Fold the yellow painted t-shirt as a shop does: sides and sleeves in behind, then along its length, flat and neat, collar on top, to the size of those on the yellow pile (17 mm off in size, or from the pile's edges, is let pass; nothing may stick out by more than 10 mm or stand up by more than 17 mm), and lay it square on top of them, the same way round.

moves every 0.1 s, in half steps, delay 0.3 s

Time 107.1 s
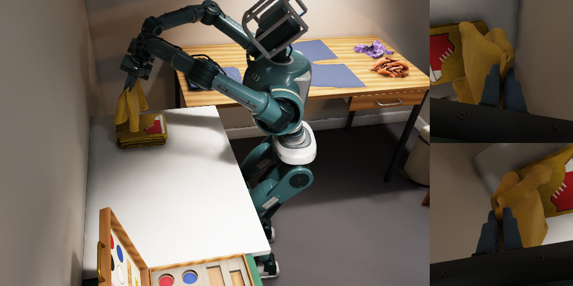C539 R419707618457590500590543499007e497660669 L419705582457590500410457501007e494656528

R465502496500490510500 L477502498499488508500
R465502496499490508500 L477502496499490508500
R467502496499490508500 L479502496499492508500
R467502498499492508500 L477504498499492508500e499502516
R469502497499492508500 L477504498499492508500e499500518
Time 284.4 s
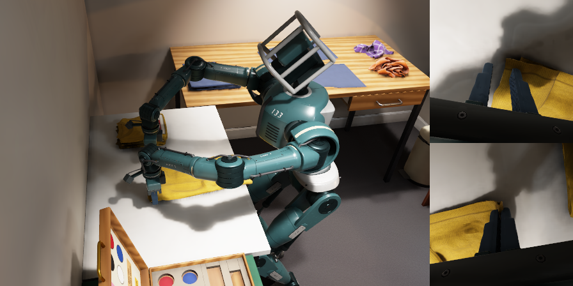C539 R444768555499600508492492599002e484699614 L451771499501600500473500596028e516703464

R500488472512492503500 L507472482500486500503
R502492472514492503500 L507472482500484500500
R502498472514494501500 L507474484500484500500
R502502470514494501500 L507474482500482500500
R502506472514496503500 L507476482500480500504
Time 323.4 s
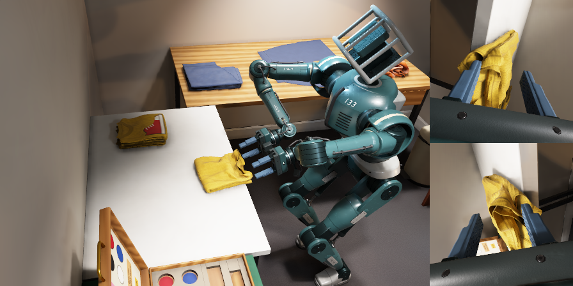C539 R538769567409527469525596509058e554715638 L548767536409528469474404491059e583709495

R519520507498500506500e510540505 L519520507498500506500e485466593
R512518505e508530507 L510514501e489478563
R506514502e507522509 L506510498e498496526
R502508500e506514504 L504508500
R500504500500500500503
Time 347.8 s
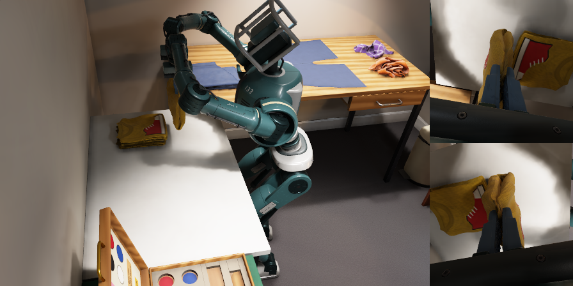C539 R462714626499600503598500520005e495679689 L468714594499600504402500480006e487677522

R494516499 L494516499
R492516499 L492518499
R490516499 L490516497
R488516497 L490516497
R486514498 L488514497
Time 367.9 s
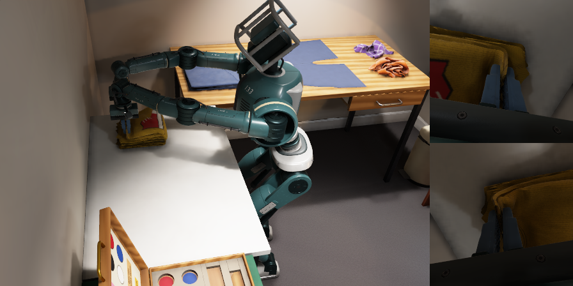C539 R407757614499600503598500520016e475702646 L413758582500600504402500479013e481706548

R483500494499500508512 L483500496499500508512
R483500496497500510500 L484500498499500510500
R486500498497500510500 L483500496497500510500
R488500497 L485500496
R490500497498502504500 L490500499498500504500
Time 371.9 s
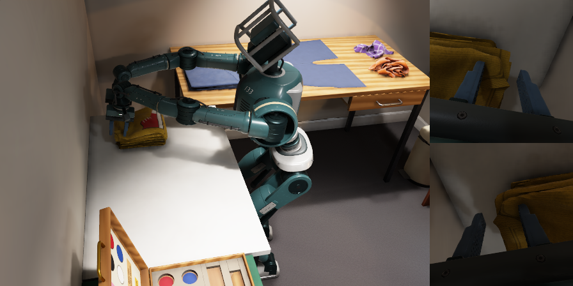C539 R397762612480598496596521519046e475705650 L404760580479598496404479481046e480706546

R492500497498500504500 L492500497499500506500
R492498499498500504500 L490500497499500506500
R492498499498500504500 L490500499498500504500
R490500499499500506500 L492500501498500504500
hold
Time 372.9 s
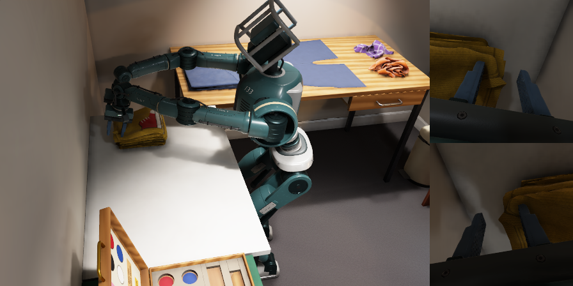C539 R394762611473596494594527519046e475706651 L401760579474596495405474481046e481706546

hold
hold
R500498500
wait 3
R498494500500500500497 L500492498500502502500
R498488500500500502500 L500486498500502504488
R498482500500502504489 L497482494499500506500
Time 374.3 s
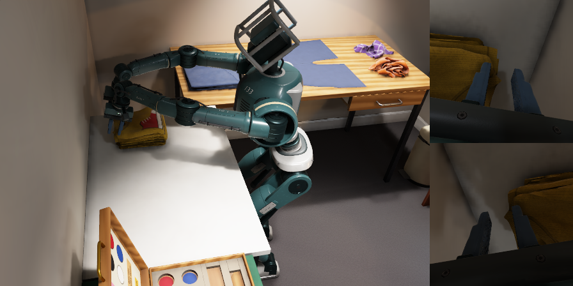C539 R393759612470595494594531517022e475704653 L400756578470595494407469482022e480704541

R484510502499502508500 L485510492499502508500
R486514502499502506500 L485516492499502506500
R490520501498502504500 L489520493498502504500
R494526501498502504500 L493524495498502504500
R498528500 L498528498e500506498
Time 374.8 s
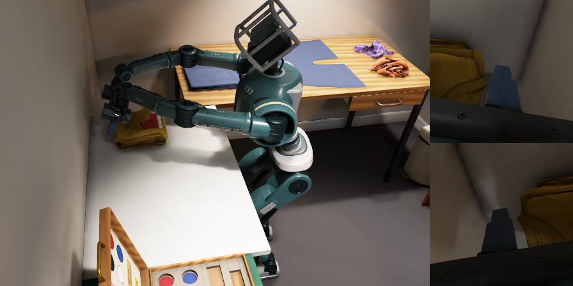C539 R389759612462592494591538515000e475705653 L395757575462592494409462484000e480705539

R500532502 L500530500
R500530502 L500528502
R500526500 L502526500
R502514500 L502516500
R502506500
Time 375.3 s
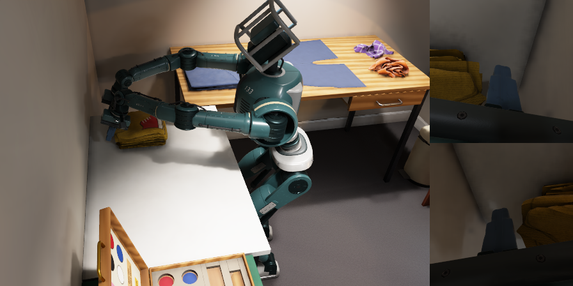C539 R388767613460591494590541514000e475709653 L394765575460591494410459486000e479708539

hold
hold
R498502500500498498500 L496502500502500498500
R496506500502498496500 L494508501
R494512499501500494500 L494514501502500496500
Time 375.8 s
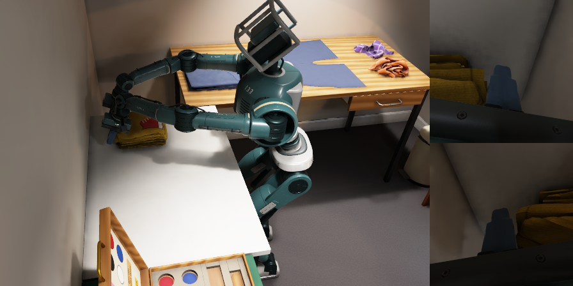C539 R388769613460591494590541514000e475710653 L394767575460591494410459486000e479709539

R496514496 L496514500502500496500
R500512500502500496500 L502510500500500496500
R504508504502500496500 L506506501499502494500
R508504503501500494500 L508504501501502494500
R510500503501500494500 L510502501501500494500
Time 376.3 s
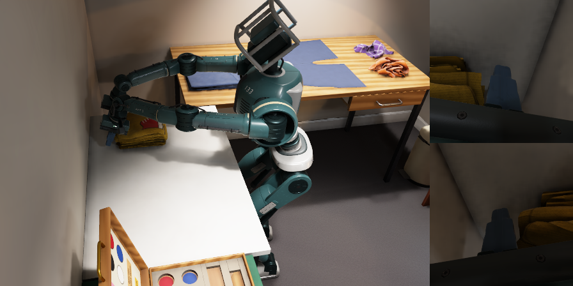C539 R387772612464593494592537515000e475712648 L393770575463593495408463485000e480712543

R512500501501502494500 L510500503501500494500
R512500503501502492500 L510498503501500492500
R512500503501500492500 L510500503501500492500
R512500503501500494500 L510502503501502494500
R510500503499502494500 L510500503499502494500
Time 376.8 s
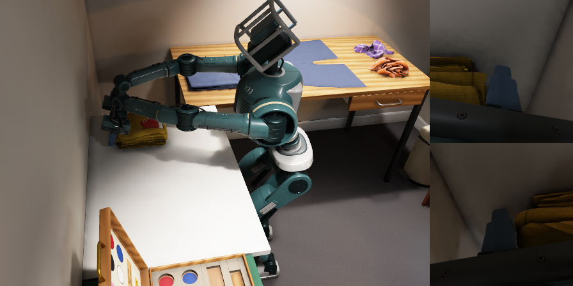C539 R390772613469595496594531515000e475712648 L396770575469595496406469486000e480712545

R510500503499502494500 L508498501500500496500
R508500501 L508500503502500496500
R506500503502500498500 L506500499
L504500502
R502500502
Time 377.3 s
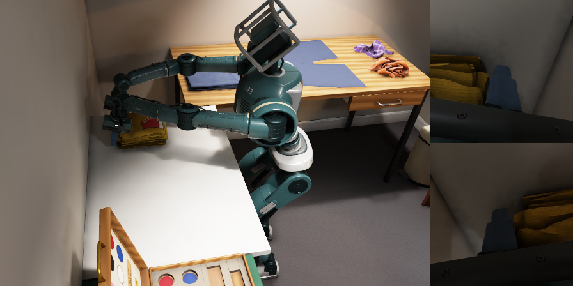C539 R393772614474596496595526514000e475712648 L398770576474596497405473486000e480712546

hold
hold
R492498497498500504500 L492500497498500504500
R483496496497500510500 L485498496497500508500
R479494494497500512500 L483496496497500510500
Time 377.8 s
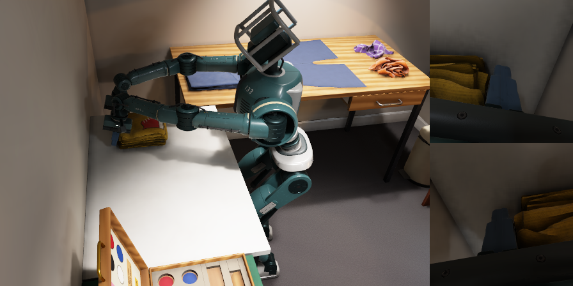C539 R394772614475597497596526514000e475711649 L399770576474597497404474486000e480712545

R481492496497500510510e502492504 L481490496497498510510
R485486494499498510506 L483484494499498510506
R488478497499498510507 L488478497499500510508
R488468499499500508500 L491470495499500508500
R490464499499500506508 L494464497499498506505
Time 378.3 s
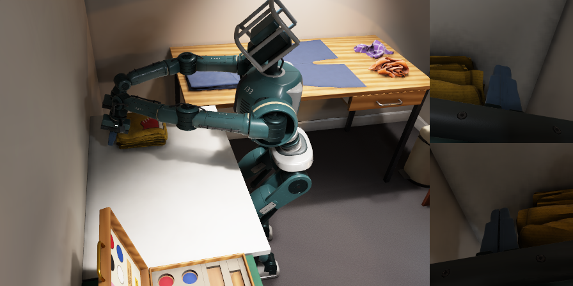C539 R389770613466594495593535514002e475710649 L395768575466594495407466486008e480711544

R496462498 L498462498
R500460502500498500512 L502460498500498500511
R504458504 L506460499
R506458503500498498516 L510458501500498498515e501472492
R509456505500498498500 L512456501e499468492
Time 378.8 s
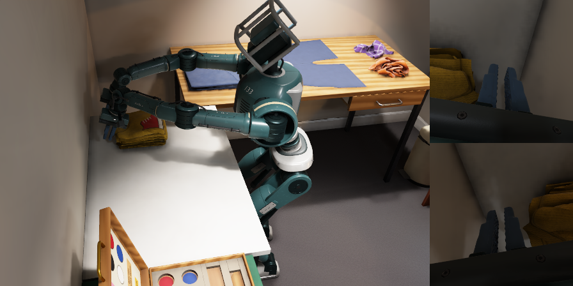C539 R387761613462592494591539515019e475706651 L394759574462592493409461485020e480706541

R511456505502498496518 L514456500502498496518e503468492
R517454506501498494500 L518456502501498494500
R525452507501498492520 L525452503501498492520
R531452511501498490500 L533452506501498490500
R533454510503498488519 L537454506503498488520
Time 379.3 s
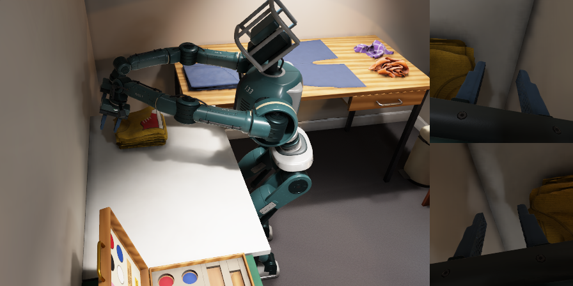C539 R390749614465593494592536517049e475700653 L397747574465593493408464484049e480698539

R537454508503498488500 L539454508503498488500
R539456510503500488514e508468513 L539456508502500486515
R540460512502500486500e509470511 L541460507502500486500
R537464510502498486509e509476509 L539464508503498488508
R537468510503498488500 L539468506503498488500
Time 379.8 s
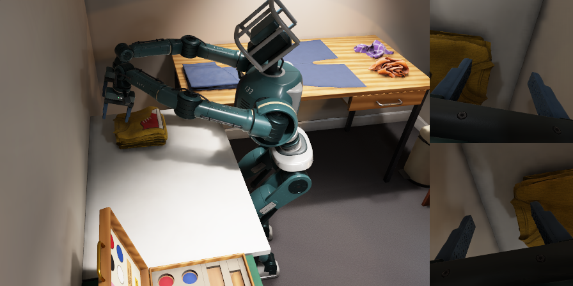C539 R399737617475597495595526518085e477692658 L407734576475597495405474482086e481691536

R535472510503500488506 L537472508503498488506
R535474510503500488500 L537474508503498488500
R535476510503500488504 L537476508503500488505
R535478510503498488500 L535478508503500488500
R533480508503498488503 L533480508503498488503
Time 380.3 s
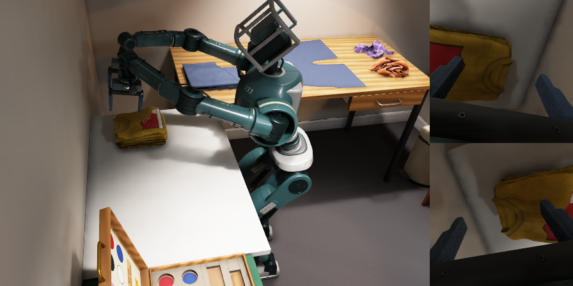C539 R409728619486599497597514519100e479687661 L417726578486599497403486480100e482686534

R531484509503500490500 L533482506501498490500
R531486507501500490500 L531484507501500490500e506486495
R529488507501500490500 L529488507503500490500
R523490505501500492500 L523490505501500492500
R512494503 L514494502
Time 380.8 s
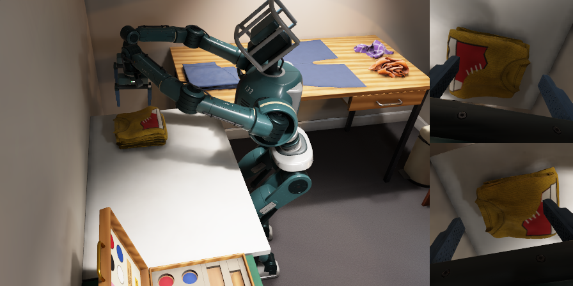C539 R418723622496600499598504520107e481685664 L427721580496600499402496480108e483683533

R504498502
hold
hold
hold
hold
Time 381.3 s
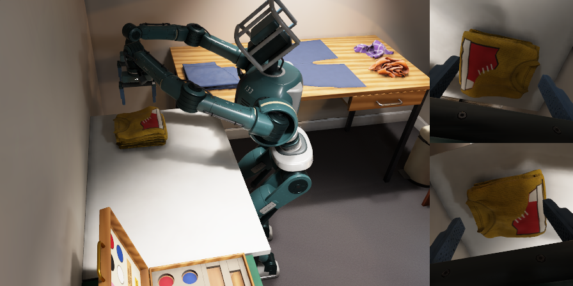C539 R421721623500600500598500520107e481684665 L430719581500600499402500480108e484682533

R504504500500500504500 L502504502500500502500
R508508499499498508496 L506508503501500506496
R512508501499498510500 L511510505499498510500
R514508500497500510494e514496535 L513510505497500512495
R514510500497502512500 L513512505498500514500
R514512502496500515495 L515514506498500514495
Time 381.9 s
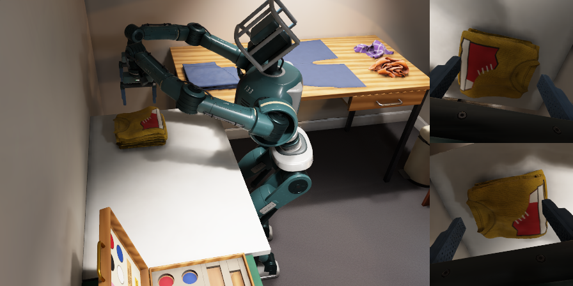C539 R423723623495600499598505521103e482684669 L431721582496600499402496479104e484682529

R516512502496500517500 L517514506496500517500
R518514502496500519495 L517514506496500519494
R520516502496500519500 L517516506496500519500
R520516502496500519494 L519518508496500519495e506488485
R518518502494500521500 L519518508496500521500
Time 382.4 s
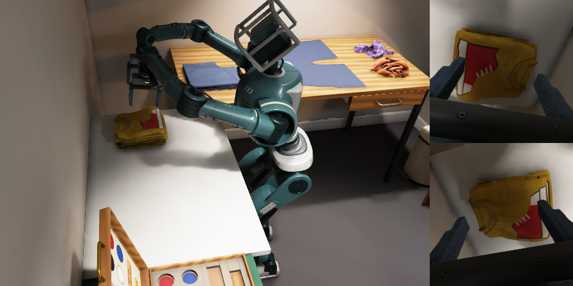C539 R427727623479598496596522520089e487685680 L436725583479598496405479479089e485681523

R520518502494500521495 L519518508496502523494
R520520502494500521500 L519520508496502523500
R520520500496500523494 L519520508495500523494
R520520502497500525500 L519520508495500523500
R522522502495500525494 L519522508495500523495
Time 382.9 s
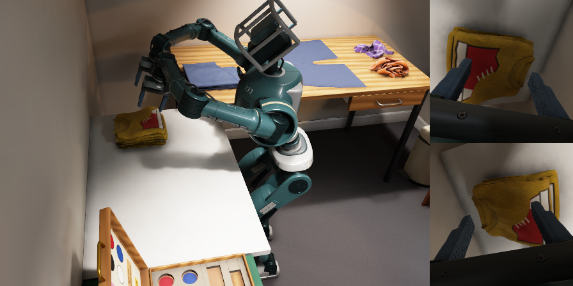C539 R432731624462592492590539519078e493688691 L440729585462592493410461481078e486679519

R520522502495500523500 L519522508495500525500
R520522502495500523494e521514526 L519524508495500525494
R520524502495500525500e521514526 L519524508495500525500
R522524500495500525495 L519522508495500525494
R522524500495500525500 L519522508495502525500
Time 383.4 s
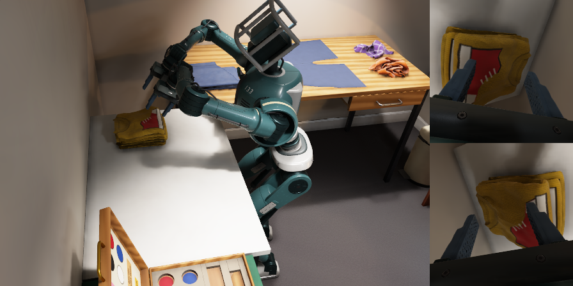C539 R438737624442581488579559517060e499693700 L445735587442581488421441483061e486678521

R520524502495500525495 L519524508495502525495e500496536
R518522502495498525500 L519522508495500525500
R518522500495498523496 L517520508495500525496
R516522500495500523500 L515524506495500523500
R512522501496502523496 L513524507496500523497
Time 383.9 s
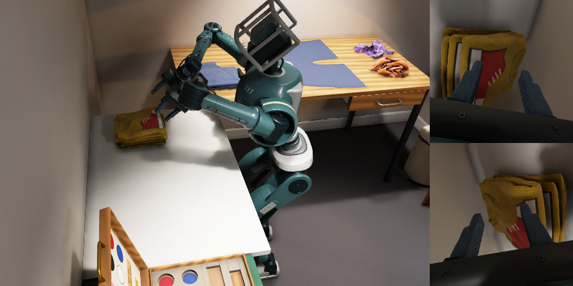C539 R443743624425565484563576514050e503699705 L451742589425565485437424487050e486677530

R510522501496500523500 L511522507496500523500
R508522499496500523500 L509522505495500523497
R506522499496500521500 L506522503494500521500
R506520499496500519496 L504520504496500519500
R504518500496500519500 L502518502496500517500
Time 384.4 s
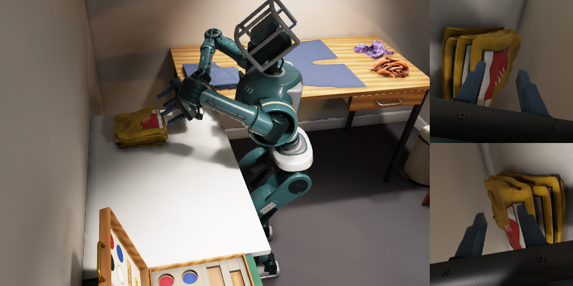C539 R447750624413545482544589510042e504709707 L454748591412545482456411491040e485681541

R504518500496500517500 L502518502496500517497
R502518500498500514500e498518498 L502518502498500514500
R502516500498500514500 L502516502497500512500
R500514498497500512500 L502514502497500512500
R500512500497500510497 L502512502499502510500
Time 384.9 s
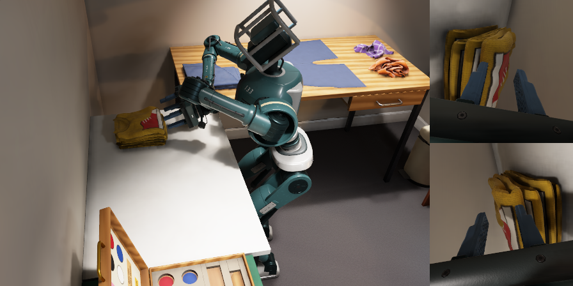C539 R448754624407530481530595507038e505716707 L455754592407531480470405494037e485687551

R500506500 L502506500499500506500
hold
L500500500500500500500
hold
hold
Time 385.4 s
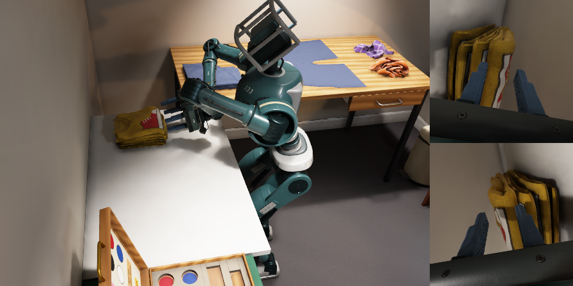C539 R448756624405524480524597505036e504720706 L455755592405524480476403495037e485690555

hold
R496502500 L494502499
R492506499 L490504497e502498504
R488508497 L486508498498498500500
R485508496 L486508498
R483506496 L483508496500500500500
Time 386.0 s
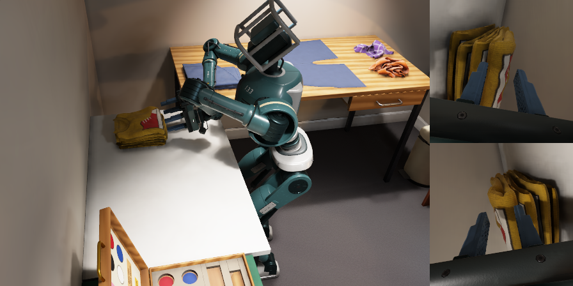C539 R447757624405524480524597505035e504720706 L454756591405524480476403495037e485690555

R481506496 L481508496e492512485
R481504496 L481506496e490518479
R481504496 L483504496e492514483
R484502498 L483502496e494506487
R486500498 L486502498
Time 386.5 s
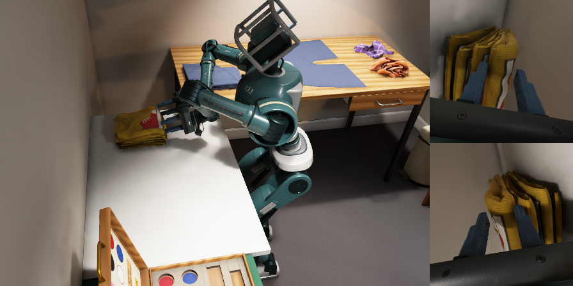C539 R443759623405524480524597505035e502720704 L449758591405524480476403495037e484692552

hold
hold
hold
hold
R498502498500500502494 L498500498500500500492
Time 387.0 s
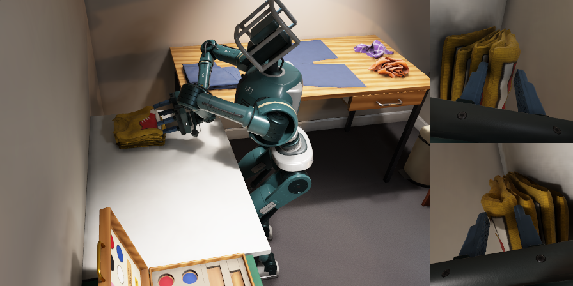C539 R440759622405524480524597505035e501720703 L447758590405524480476403495037e483693551

R498504498500498502487 L498502498500500500485
L498502498
R498502500500500500492 L498502500500500500490
L498500500
R496500500 L498500500
R498498500500500500495 L498500500500500500494
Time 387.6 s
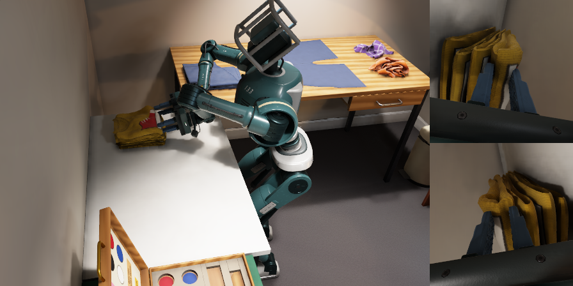C539 R440759622405524479523597505014e501720703 L446759590405524480476403495015e483693550

hold
R500500500500500500497
L500498498
R500500500 L500498500500500500495
R500498500 L500498500500500500495
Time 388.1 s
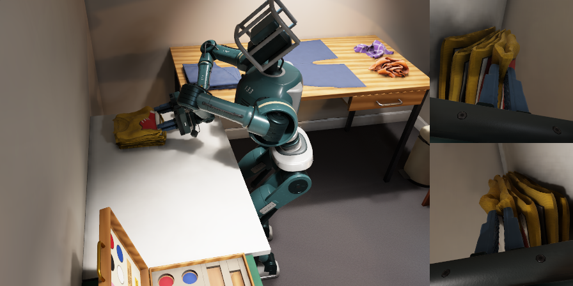C539 R439759622405524479523597505004e501720703 L446759590405524480476403495009e483693550

hold
hold
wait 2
R500496500 L500498500
R500494502500502500500 L502496502
R502494502 L504494502
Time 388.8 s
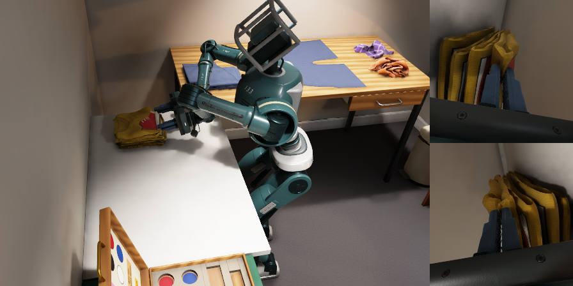C539 R439759622405524479523597505004e501720703 L446758590405524480476403495006e483693550

R506494501 L506494501
R508494501 L508494501
R510494501 L510494501
R510496501 L510496503
R510498503 L510498503
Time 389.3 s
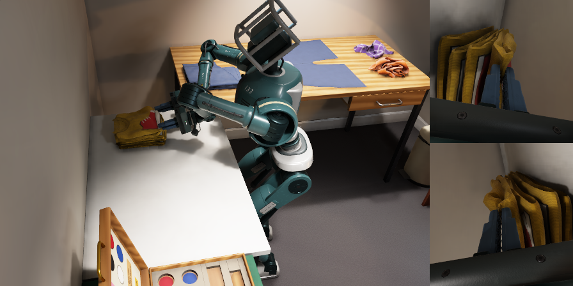C539 R440758622405524480523597505004e501720704 L447757590405524480476403495006e483692550

R510500503 L510498503
R510500503 L510500501
R508500501 L508500501
R506500501 L506500501
L504500502
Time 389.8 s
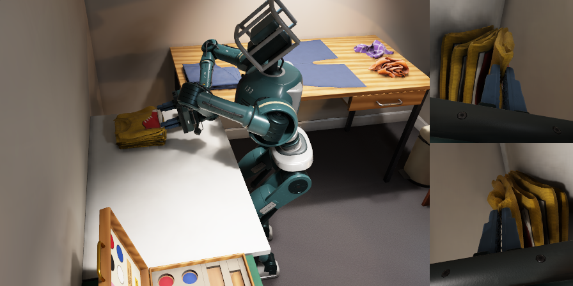C539 R443757623405524480523597505004e503720705 L450756591405524480476403495006e483692551

hold
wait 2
R502500500
R506500501
R506500501
R506502501 L500502500
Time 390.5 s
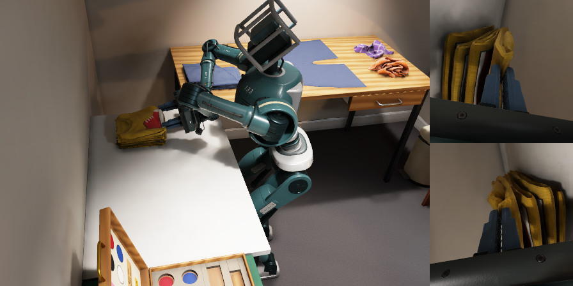C539 R444757623405524480523597505004e503720705 L451756591405524480476403495006e483692551

R506504501 L500504500
R506506501 L500506500
R504508502 L500508500
R502510502e498498500 L500510500
R500510500 L500508500
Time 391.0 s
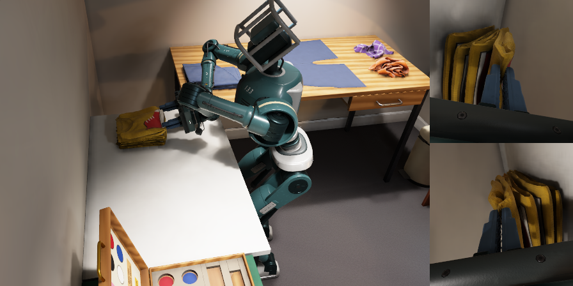C539 R445757623405524480523597505004e504721705 L451757591405524480476403495006e483693551

R498506500 L500506500
R500504500 L500504500
hold
hold
hold
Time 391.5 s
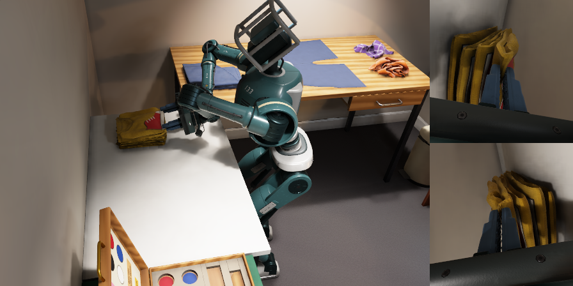C539 R446759623405524480523597505004e503721705 L451759591405524480476403495006e483694552

R500498500500500500510 L500498500500500500508
R500496500500500500520 L500496500500500500518
R500494500 L500494500
R500494500500500500515 L500494500500500500513
R500494500 L500494500
R502494502500500500503 L502494500500500500503
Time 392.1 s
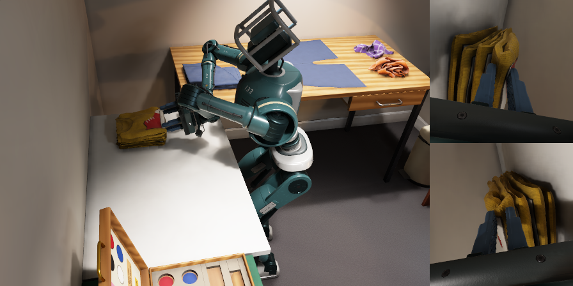C539 R446759623405524480523597505023e503721705 L451758591405524480476403495024e483694552

R506496503 L508496501
R510496503 L514498502
R514498502 L519498506
R517496504 L521496506
R517496504 L521494506
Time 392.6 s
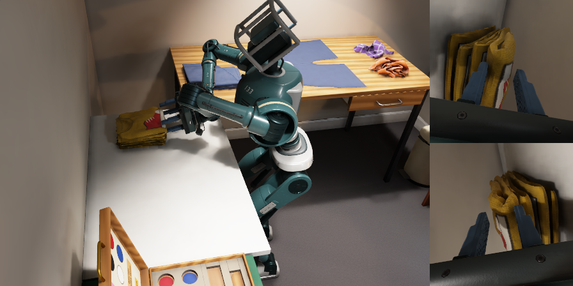C539 R447758624405524480523597505036e504720706 L452757591405524480476403495036e483693552

R517496504 L519494504e503494508
R514498502 L515496504e503494508
R510498503 L510498503e503498508
hold
L502500500
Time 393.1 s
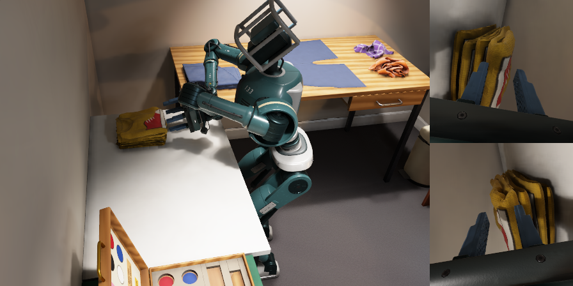C539 R451757625405524480523597505036e506720707 L457756592405524480476403495036e484693554

L500500500
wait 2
R498494500502500496500 L500494500502502496500
R498488498501500492503 L500488500501502492503
R496482498501500490500 L500482500503500490500
R496482500503500488504 L500482498503500490500
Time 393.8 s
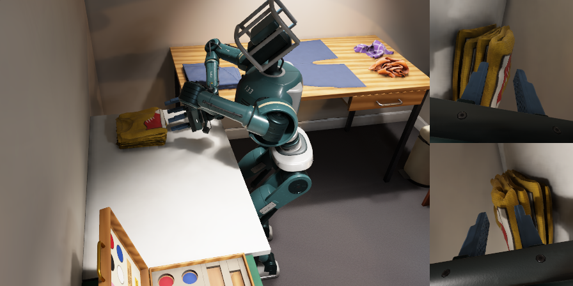C539 R452756625405524480524597505036e506720708 L458756593405524480476403495036e484693554

R496480500503500488500 L498480498503500488500
R494478499502500486503 L496478496502500486504
R492476499504500483500 L494476497502500484500
R494476499504500483503 L494476497504500481504
R496476500504500481500 L494476497504498481500
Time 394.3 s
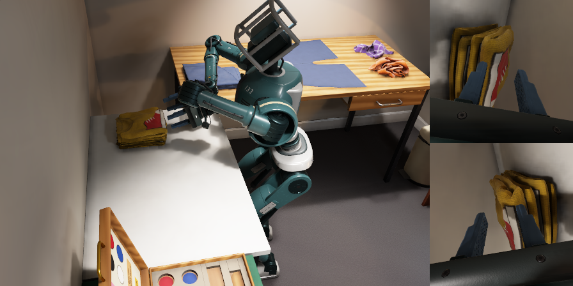C539 R451752625408535481534594507043e506714708 L458751592408535481466406493043e484687547

R494476501504500479505 L492476497504498479504
R490476501504500479500e498458496 L489476495504500479500
R486478500505500477505 L487476493505500477506
R484476498505500475500 L485476492505500477500
R482478498505500475506 L481478492505500475506
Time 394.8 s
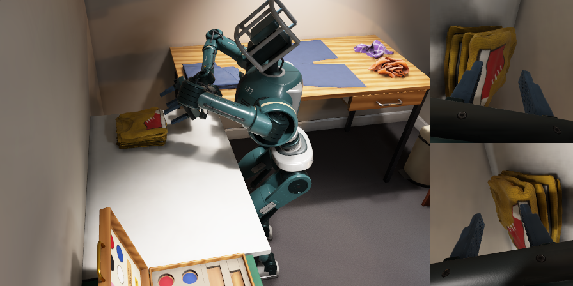C539 R449745625416551482550586510051e506705708 L456744592416551482450414490051e484682536

R478478498505500475500 L479478492505500475500
R476478499505500475507 L479478490505500475506
R476478499505500475500 L479478490505498475500
R476480499505500473506 L477478491505498473506e505494473
R476480499505500473500 L475480491505500473500
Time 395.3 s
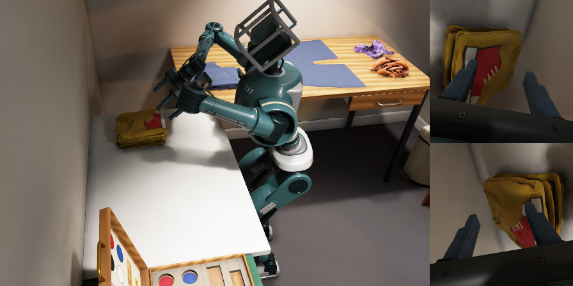C539 R444739625429569486567572514066e503696704 L451738590429569486433427486067e485680525

R476480499505500475506 L477478491505500475506
R476480499505500475500 L479480490505500475500
R476480499505500475505 L477480491505500475505
R477480496505500475500 L477482491505500475500
R478480498505500477505 L479482492505500475506
